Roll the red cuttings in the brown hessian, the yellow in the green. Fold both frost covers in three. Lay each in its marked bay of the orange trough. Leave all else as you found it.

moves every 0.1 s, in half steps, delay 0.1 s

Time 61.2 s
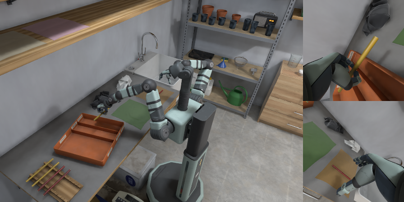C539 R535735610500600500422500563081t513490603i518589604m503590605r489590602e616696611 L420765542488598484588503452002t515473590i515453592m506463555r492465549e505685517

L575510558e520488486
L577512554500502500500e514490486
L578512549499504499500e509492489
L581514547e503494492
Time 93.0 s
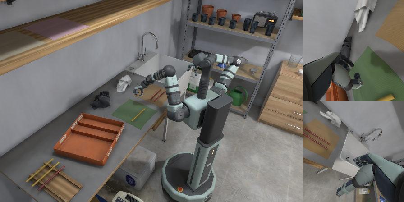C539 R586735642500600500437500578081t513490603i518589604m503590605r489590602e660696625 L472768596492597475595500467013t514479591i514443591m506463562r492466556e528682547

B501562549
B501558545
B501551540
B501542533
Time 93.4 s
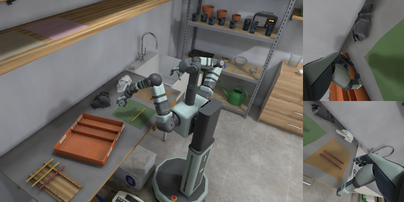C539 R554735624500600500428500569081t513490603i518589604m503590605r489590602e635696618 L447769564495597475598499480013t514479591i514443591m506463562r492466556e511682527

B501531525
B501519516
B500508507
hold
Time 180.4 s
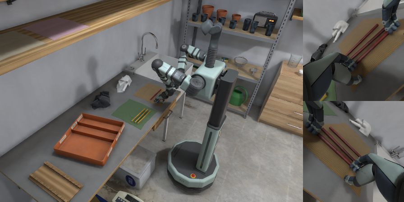C539 R552794647492599488415500553024t513520604i517558606m504557604r490558602e581698685 L528792615507599513585501448025t512480604i518441605m503443605r490441602e519685583

Rm499504502 L501502499
R501504499r500501500 Lm500496501
Lm500496501
Rm500505501 Lm500496501
Lm500496501
Lm500495501
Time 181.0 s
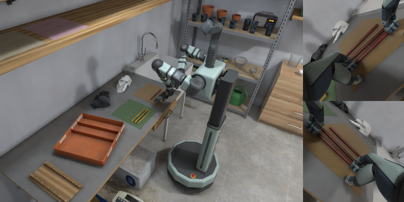C539 R552794647492599488415499552025t513520604i517558606m503557605r490559602e581698685 L528792615507599513585501448026t512480604i518441605m503442605r490441602e519685583

Rm500505502
R501502499t500501500i500498500m500502501r500498500 Lt501499500m500499501r500502500
R503500497t500506499i500495499m500499500 L501498499t501495499i500502499m500501500
R504500496t501511497i500493498m500498499 L504498499t501493499i500503500
R506500494t501513497i500493498m500497499 L506500497i500503500m500501500
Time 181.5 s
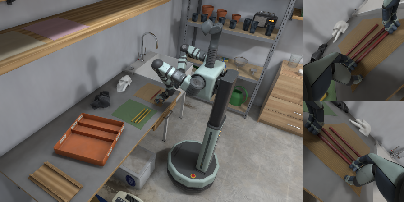C539 R552794647492599488415500552022t513522604i517556606m504557605r490558602e581698685 L528792615507599513585501448025t513479604i518442605m504442605r490442602e519685583

R506500494t500497501i500503501m500500501 L507502496t500496499i500503500m500501500
Lt500497500m500502500
Rm500502501 Lt499504501i500499500m500500501
R501500499m500502501 Lm500499501
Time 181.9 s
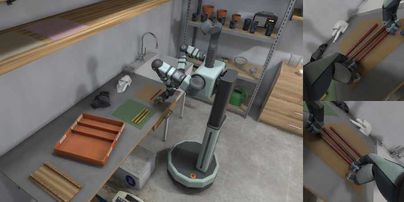C539 R552794646492599488415500552016t513526604i517555605m504555605r490557602e581698684 L529792615507599513585501448016t513473603i517445605m504444605r490443602e519685584

hold
Lm500498500
R501500499
R501502499 Lt500501500
L503502500
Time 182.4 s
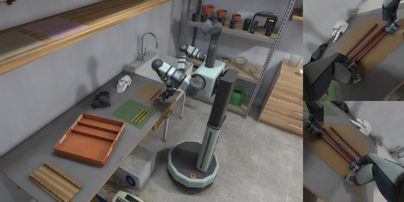C539 R552794646492599488415500552022t513522604i517556606m504557606r490557602e581698684 L529792615507599513585501448021t512477604i518443605m504444605r490443602e519685584

Rm499501500
R503504497 L503502500
hold
L503502500
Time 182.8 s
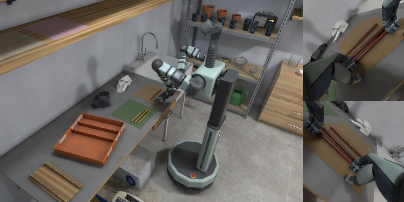C539 R552795646492599488415500552021t513522604i517556606m503556605r490557602e581699684 L529793615507599513585501448022t512478604i518443605m504443605r490443602e519686584

R501502499 L503502500
L501502499m499499500
R501502499m500502500 L501502499m499499501
L503502500
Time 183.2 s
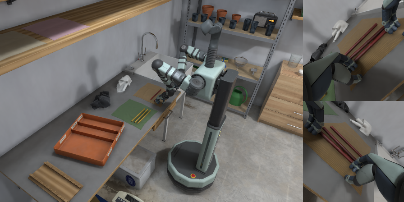C539 R552795646492599488415500552022t513522604i517556606m503556605r490557602e581699684 L529793615507599513585501448022t512478604i518443605m503443605r490443602e519686584

R501502496 L503502500
Rm501502501
hold
hold
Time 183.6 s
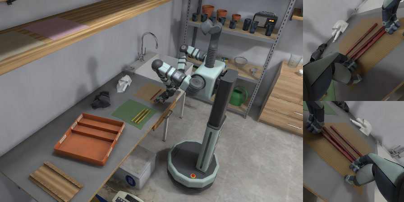C539 R552795646492599488415500553022t513522604i517556606m503557605r490557602e581699684 L529793615507599513585501448022t512478604i518443605m503444605r490443602e519686584

R501502496
hold
R501502496m500502502 L504502499m501498501
Rt499499500
hold
R501502496t499499500m500503502r500501500 L503502500499502499500i500499500
R501500496501498499500m500504502 L503500500497504500500m501497500
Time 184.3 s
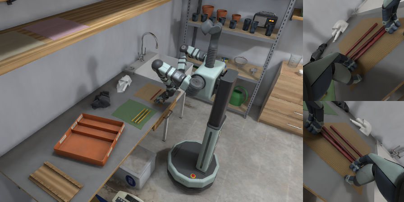C539 R552795646492599488415500553022t513522604i517556606m503556605r490557602e581699684 L529793615507599513585501448022t512478604i518443605m503443605r490443602e519686584

R500498497504494499500t500498500i500502500m500505502r500502500 L501498499497506503500t500502500i500498500m500496500r499499500
R500496497506492497500m500506501 L501496499496508504500m500496501
R500494500509492497500i500502500m500507501 L499494499496508504500t500502500m500497501r500498500
R499496501509492497500r500501500 L497496500496508507500m499500500
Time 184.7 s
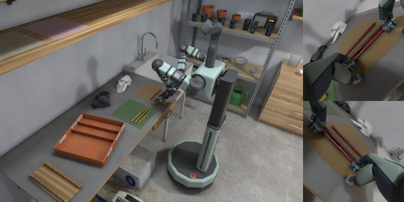C539 R552795646494599490413499550025t512520604i517558606m503558606r490559602e580698683 L529793615506599510583501444026t512479604i518442605m504440605r489442602e520685585

R497498500509492497500t500499500i500502499m500501499r500501500 L497498500496508507500t500502500i500499500m500500499r500498500
R499500501510492499500m500498499r500501500 L499500501496508507500m500501499
R500500500508494500500i500501500r500501500 L499502501496508507500i500499500
R500502500507496499500t500499500 L499502499494506506500
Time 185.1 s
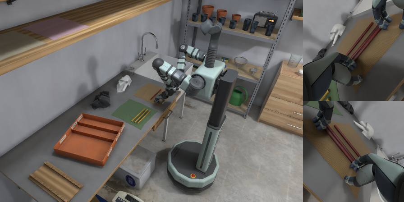C539 R551795647496600497410498544029t512519604i517560605m503562606r490560602e578697681 L527793615501600506579502439028t512481604i518441605m503440605r489440602e521685586

L499502499
R501500499501498499500 L500500500500500503500
Lm500499500
L503500500500500500500
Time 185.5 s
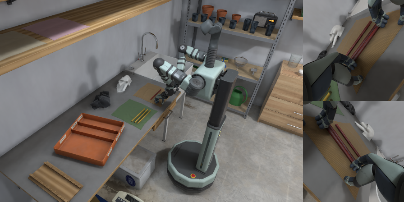C539 R551795648497600500409497542029t512519604i517560606m503560605r490560602e577697680 L527793615498600503578503437029t512481604i518440605m504440605r489440602e522685588

hold
hold
Lt501500500
R501502499
L503502500
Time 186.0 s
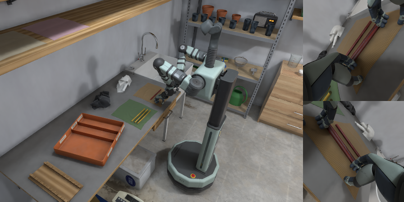C539 R551795648497600500409497542029t512519604i517560606m503560605r490560602e577697680 L527793615499600503578503437029t512481604i518440605m504440605r489440602e522685588

R501504499 L503504500
R501504499500500500500 L501504499
hold
R503504497 Lt501501501
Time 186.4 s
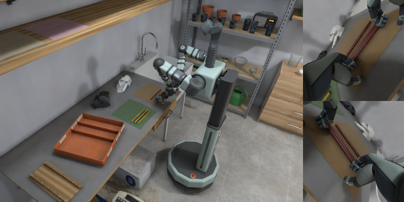C539 R551795648496600500409496542028t512519604i517560606m503559605r490560602e577698680 L527794615499600503578503437029t512481604i518440605m504440605r489440602e522685588

R501506499 L500506500
Rm500502501
R501504499t501500500 L501504499
Lt502501500
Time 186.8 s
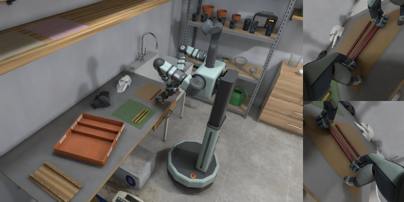C539 R551795648496600501409496542028t512519604i517560606m503559605r490560602e577698680 L527793615499600503578503437029t512481605i518440605m504440605r489440602e522685587

hold
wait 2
L503506500
Rm499503501 Lt502500501
hold
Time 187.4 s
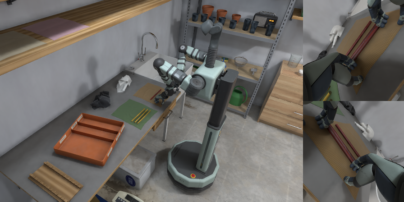C539 R551795648496600501409496542029t512518604i517560606m504560605r490560602e577698680 L527794615499600503578503437029t512482604i518440605m504440605r489440602e522685588

hold
R503504497 L501506499
R506504497
R506506497 Lt503501500
R507506496m500502500
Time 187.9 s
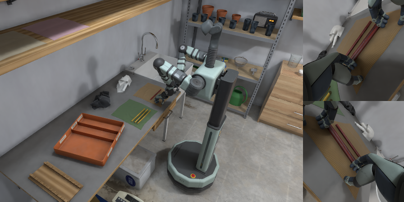C539 R551795647496600501409496542028t513519604i517560606m503561606r490560602e577698679 L527793615499600503578503437029t512481605i518440605m504440605r489440602e522685587

Rt501499501
R504504496m501501500
R503504497t501497501
Rt501496501m501500500
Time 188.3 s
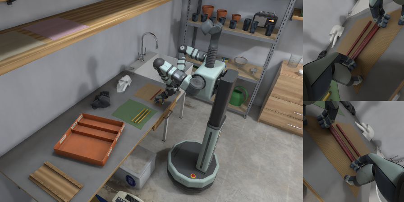C539 R552795647496600501409496542027t513522604i517560606m503562605r490560602e577698679 L527793615499600503578503437029t512482604i518440605m504440605r489440602e522685587

Rt501495501
Rt501494501m500499500
Lt503500500
Rt501493501
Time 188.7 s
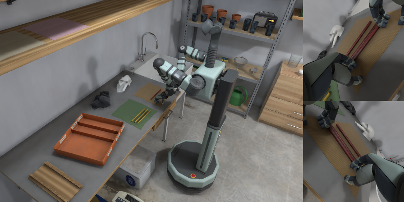C539 R552795647496600500409497542027t513521604i517560606m504561605r490560602e577698679 L527793615499600503578503437029t512482604i518440605m504440605r489440602e522685587

hold
Rt501492501
hold
Lr500501500
Rt501491501 Lt501495500i500502500m500501500r500504500
Rt501492501i500499500m500498501r500499500 Lt501489498i500505499m500503499r500505500
Lt502482496i500509498m500505499
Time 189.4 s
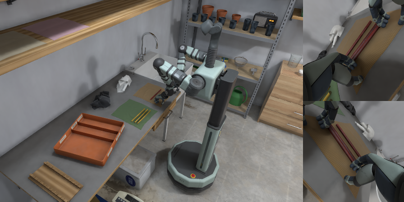C539 R552795647496600500409496542027t513521605i517560606m504560605r490560602e577698679 L527794615499600503578503437029t512482604i518441605m504440605r489441602e522685587

Rt500498500m499500500r500498500 Lt502479494i500510498m500506499r500503500
R503506497t500499500i500498500m500499499 Lt502481494i500508498m500505499r500502500
Rt500501500m500498499r500497500 Lt499509503i500495502m500498502r500498500
Rt501506499i500496499m500496499r500494500 Lm500498502
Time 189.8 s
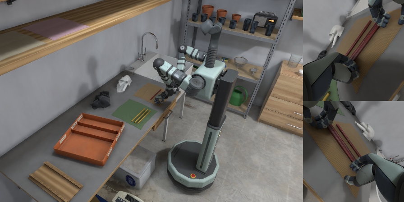C539 R552795647497600500409497542026t512521604i517559606m503559605r490559602e577698679 L527794615499600504578503437002t514463600i518451603m504445604r489445602e522686588

Rt501513497i500493498m500495499r500494500
Rt502519494i500490497m500494498 L504506499t500509502i500495501m500498502
R500504500t500498501i500502501m500501501r500501500 Li500498501m500499502r500501500
Rt500499501i500501501m500500501r500499500 Lt500508502
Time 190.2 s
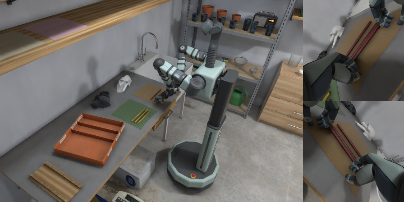C539 R552796647497600500409497542006t513533601i517550603m503553604r490553602e577698679 L527794615498600504578504437014t513472603i518445605m504445605r489443602e522686588

R501502499t500501500i500498500m500499500r500497500 L503506497t500508502i500498501
Rt500503500i500497500m500498500r500495500 Lt499508502m499498501
R503504497t500500501i500498500 L504504496t499509502m499497501
Rt500498501i500499500 Lt499510502
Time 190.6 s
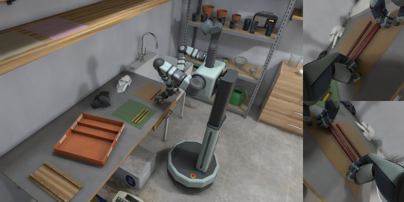C539 R552796647496600500409497542007t513532602i517551604m503552604r490551602e577698679 L527794615498600504578504437015t513473604i517445606m504446605r489444602e522685588

Rm500500501 L504506496t499508502i500499500m500498501r500501500
Rt500496501i500501500m500501501r500502500 Lt500509502
Rt500495502i500502501r500504500 L504506496t500501500i500503499m500501500r500504500
Rt499494502r500504500 Lt501495498i500506498m500503499r500507500
Rt499493502m500502501r500503500 Lt501489497i500509498m500504499
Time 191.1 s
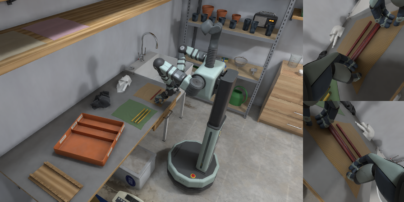C539 R552796647496600500409496542007t513531603i517551605m503551605r490551602e577698679 L527794615498600504578504437015t513473604i517446605m503445606r489446602e522685588

Rt499492502i501503501 L503504497t501488496i500507498m500505498
Rt499494502i501501501m500500501r500499500 Lt501486495i500508498m501506498
Rt499493502r500499500 L504504496t501490496i500506498m501506498r500502500
Rt500496501i500501500r500497500 L504504496t501495498i500503499
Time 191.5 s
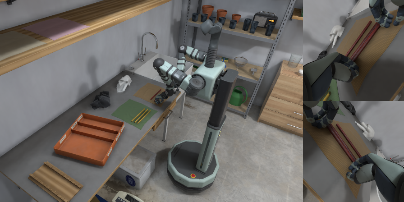C539 R552795647496600500409496542007t513531603i518550605m503551605r490553602e577698679 L527794615498600504578504437000t514462600i518454603m503448604r489452602e522686588

R503504497t500504499i500497499m500499499r500494500 L506504497t499511504i500495502m500498501r500498500
Rt501511496i499493497m500497498r500494500 L506504497t500505503i500499501m500499501r500501500
Rt502517493i499489496m500495498 Lt499508504i500496502m499497502r500498500
L504506499t500502501i500498501m500499501r500501500
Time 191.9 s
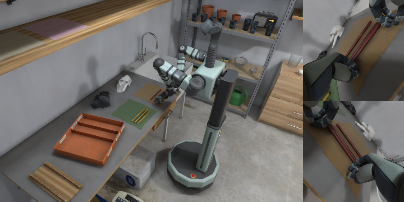C539 R552796647496600500409497542000t513538601i517545603m503548604r490546602e577698679 L527794615498600504578504437002t513465603i518453604m504448604r489452602e522686588

R501502499 Lt501494498i500503499m500502500r500501500
Rt502509496 Lt502487494i499507497m500504499r500502500
R501500499t500490504i501505502m500503502r500504500 L501500499500500500500t502488495
Rt500495503i501503502r500501500
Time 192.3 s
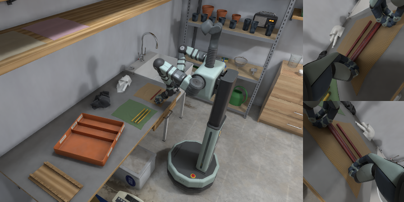C539 R552796647496600500409497542000t512539601i517545603m503546603r490546602e577698679 L526794615498600504578504437000t513461601i517454604m503449604r489453602e522686588

Rt501503500i500499500m500500501r500498500 Li500506498
Rt502512495i500494498m500497499 Lr500501500
Rt502513494i499493497m500496499r500497500
Rt502511495r500498500 Lt500509503i500496501m500497502
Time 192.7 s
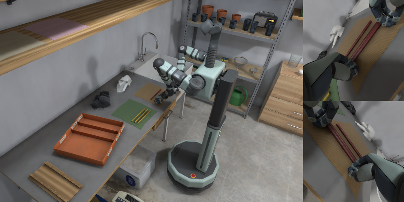C539 R552796647496600500409497542000t512539602i518545604m503546604r490545602e577698679 L527794615498600504578504437000t513460601i517453604m503452603r489454602e522686588

Rt502511495 Lt500506503i500500501m500500502r500504500
Rt503511495i500492497m500497499 Lt500504503i500501501m500502501r500506500
R501498499t501495503i501501501m500499501r500497500 Lt500500502m500503501
Rt501496503i501499501m500498501r500495500 Lt500498501i500503501m500504501r500505500
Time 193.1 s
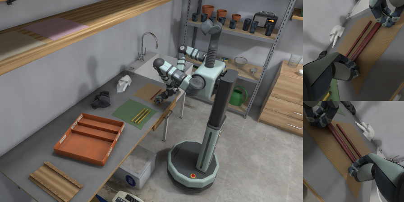C539 R552796647496600500409497542000t512540601i517545604m503545604r490544602e577698679 L527794615498600504578504437000t513465604i517454605m503452605r489458603e522685588

Rt501498503m500497501r500495500 Lt500496500i500504500m500505500
Rt500501502i500497501m500496501 Lt500495500i500506500m500506500
Rt500503500i500496500m500496500 Lt500494499i500507498m500501499
Rt501504500i500494499m500495500 L504502496i500504499m500502499
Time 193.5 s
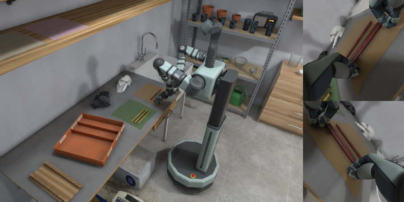C539 R551795647496600500409496542000t512537605i518545606m503543606r490538602e577698679 L526793615498600504578504437000t512464606i518457606m503455606r489462603e522685588

R504500499i499493498 L504500496t502486496i499508497m500506498
R504498499t501505499i499495499m500498499 L501498499t503479492i499512495m501508497
R504494499t502514495i499493497m501496497 L500494500t503475489i498515493m501508497
R501490499t503522491i498488495m501494496 L500488500i497515493
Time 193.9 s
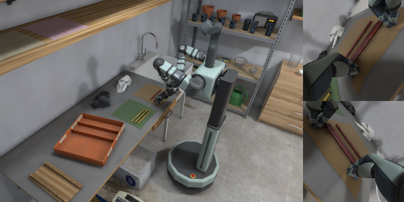C539 R551795647497600500409497542000t512537605i518544606m503541606r490538602e577697679 L526793615498600504578504437000t512460605i520458606m503458605r489462603e522685588

R500488497t504526489i498486494m501492496 L500488500t503479490m500508497
R501488499 L500490500
R500488500t505524489 L500488500t501503501i498498501m500501500r500498500
R500490500t502497500i499500500m501502500r500504500 L500488500t501507501r500496500
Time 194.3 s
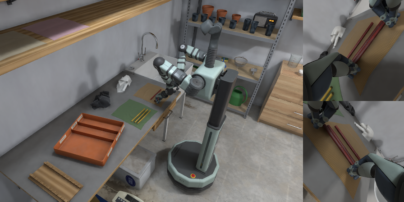C539 R551793648497600500409497542000t511541604i519541605m502539605r490538602e577696679 L526791615498600504578504437000t512456603i520460605m502459606r489462603e522683587

R500492497 L501492501t501506501
R500494497 L503494500
R501496499t501497500 Lt502502500m500501499
Ri500499500 Lt501503500m500500499
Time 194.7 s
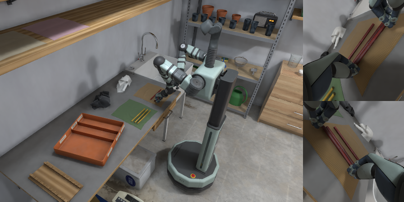C539 R551791648497600500409497542000t511540603i518542606m503541605r490542602e578694679 L526789615498600504578504437000t511460603i518458606m503458606r489458603e522681586

Rt501499500 Li501500500
Rt500499500 Lt501502500
Rt500498500i500499500 Lt501501500i501501500
Rt500497500 Lt500501500
Rt500498500m499501500 Lm499500501
Lt500501500
Rt500500499i501500500 Li500499500
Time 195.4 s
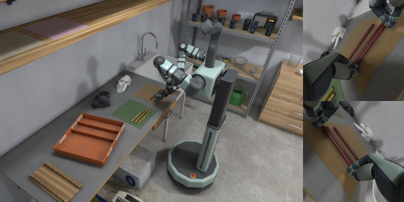C539 R551791648497600500409497542000t511539602i519542605m502541605r490542602e578694679 L526789615498600504578504437000t511460602i519459605m502459606r489458603e522681586

Lt500502500m500499500
Rt500499500m500501501
Ri501500500m499501501 Li501499501m499499500
R503500497t499496501i500503501m500503501r500502500 L504502499t499505501i501497502m500497501r500498500
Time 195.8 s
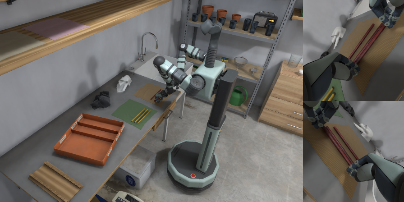C539 R551791648497600500409497542000t511540602i520542605m502541605r490542602e578694679 L526789615498600504578504437000t511461602i519458605m502458605r489458603e522681586

R503502497t499492501i500505501m500505501r500503500 L504504499t499508501i501495501m500495501r500496500
R503504497t499488501i501510501m500509501r500506500 L504504499t499511501i501491501m500491501r500493500
R504504499t499493501i500505501m500503500r500503500 L506504497t500506501i500496500m500496500r500496500
R504506499t500494501i500507500m500505500r500505500 L506504494t501506501i500495500m501495500r500495500
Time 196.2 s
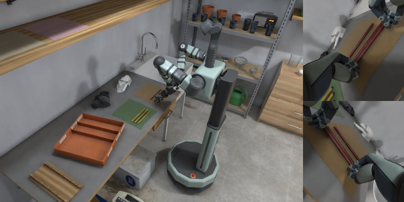C539 R551792648496600500409497542004t510530603i520546607m502548606r490547602e577695679 L526790615498600504578504437006t510470603i521451606m502451606r489452603e522682587

R504506499t501498501i499504500m501502500r500503500 L504506496499498499500i499497500
R503504497t501495501i499506499m501505500r500506500 L506506497t501505501i499495500m501495500r500494500
R503502497t501498501i499503499m501502500r500503500 L504504499t501502500i498498499m500498499r500497500
R503502497t501496500i499505499m500505499r500505500 Lt501504500i498496499m500495499r500495500
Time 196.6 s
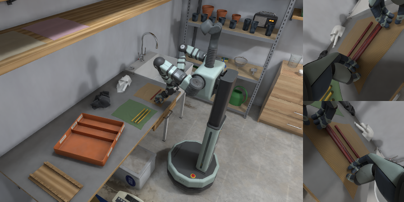C539 R551793648497600500409497542012t511527604i519551606m503551606r490551602e577696679 L527792615499600503578503438013t511474604i520448606m503448606r489448602e522683588

R501502499t501499500i499502499m500502499r500502500 L501502499t501502500i499498499m500498499r500498500
R501502499t501496500i499505500m500505500r500505500 Lt501504501i499496500m500496500r500495500
R501502499t501498500i499502500m500502500r500502500 L501502499r500497500
Rt501495500i500505500m500505500r500505500 L503502500t500505500i499495500m500495500r500494500
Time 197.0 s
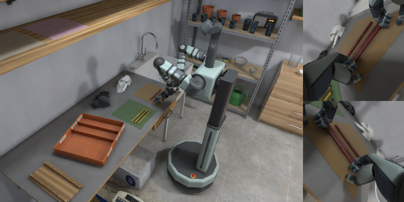C539 R551794648497600500409497542019t512524604i518555605m503555605r490555602e577696679 L527792615499600503578503438020t512477604i518445605m503444605r489444603e522684588

R500500500t501497501i500502500m500502500r500502500 L501502501t500502500i500498500m500498500r500498500
R500502500t500495500i500505500m500505500r500505500 L500502500t500505500i500495500m500495500r500496500
R500502500t500498500i500502500m500502500r500502500 Lt500501500i500499500m500499500r500499500
R499500499t500495500i500505500m500505500r500505500 L500500500t500504500i500496500m500496500r500496500
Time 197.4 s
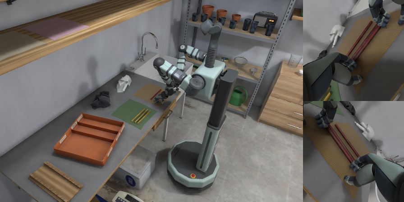C539 R551795648496600500409497542028t513519604i518560605m503560605r489560602e578697680 L526793615499600503578503438030t512482605i518440605m503439605r489439603e522684588

R499500499t500498500i500501500m501502500r500501500 L499500501t500501500i500499500m501499500r500499500
R499500499t500495500i500504500m501506500r500504500 L499500501t500505500i500495500m501495500r500495500
R499500501t500498500i500501500m501503500r500502500 L499500501t501502500i500498500m500498500r500499500
R499498501t500495500i500505500m500507500r500505500 L499500501t501505500i500495500m500495500r500496500
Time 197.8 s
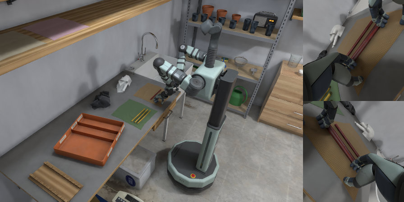C539 R550795648496600500409497542035t512516604i518563605m504563605r489563602e578697680 L526793615499600503578503438035t512484605i518437605m504437605r489436603e522684587

R497498500t500498500i500502500m500502500r500502500 L497500503t500502500i500499500m500498500r500499500
R496498501t500495500i500505500m500504500r500505500 L496498501t500505500i500496500m500494500r500496500
R494498503t500498500i500502500m499500500r500502500 L494498503t500502500i500499500m500497500r500498500
R494498503t500495500i500505500m500504500r500505500 L496500504t500505500i500495500m500495500r500495500
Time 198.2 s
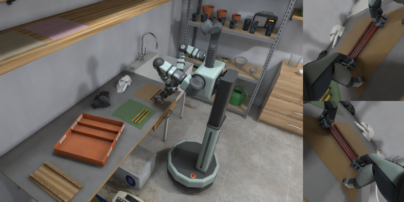C539 R549795649497600500409497542043t512512604i518567605m504568605r489567602e578696681 L525793616499600503578503438043t513488605i518433605m503432605r489433603e522684587

R494500503t500498500i500502500m500501500r500502500 L496500504t500502500i500498500m500499500r500498500
R493500504t500495500i500505500m500505500r500505500 L493500504t500505500i500495500m500495500r500495500
R494498503t500498500i500501500m500502500r500501500 L493500504t500502500i500498500m500498500r500498500
R496498501t500495500i500504500m500505500r500504500 L497500503t500505500i500495500m500494500r501495500
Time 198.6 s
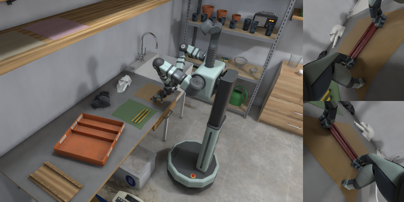C539 R547795650497600500409497542051t512507604i518571606m503571605r489572602e579696682 L523793617499600503578503438051t512493605i518429605m503428605r489428603e521684586

R497498500t500494500i500506500m500506500r500506500 L499500501t500506500i500493500m500491500r501493499
Rm500506500 Lt500506500i500494500m500491500
Lm500496500
Lt500503500m500501500
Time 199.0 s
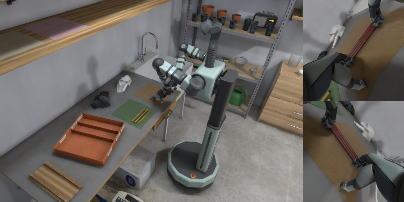C539 R547795650497600500409497542062t512502604i518577606m503577605r489577602e579695682 L522793618499600503578503438063t512497605i518423605m503420605r490422602e521684585

hold
hold
hold
hold
